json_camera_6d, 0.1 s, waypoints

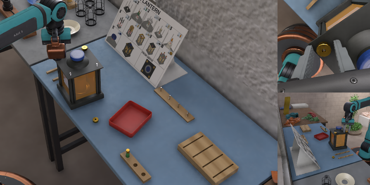R -328 -152 1685, -4 71 70, 99 -7 13, 36. Base. Camera 2105, 4 -71 -70
{"arm": {"position": [-0.328, -0.152, 1.685], "rotation": [-0.140, -0.699, 0.701, 0.990, -0.072, 0.126], "gripper": 0.036}, "base": [0.000, 0.000, 0.000]}

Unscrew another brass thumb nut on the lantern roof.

{"arm": {"position": [-0.328, -0.152, 1.685], "rotation": [-0.145, -0.702, 0.698, 0.989, -0.073, 0.132], "gripper": 0.000}, "base": [0.000, -0.001, 0.000]}
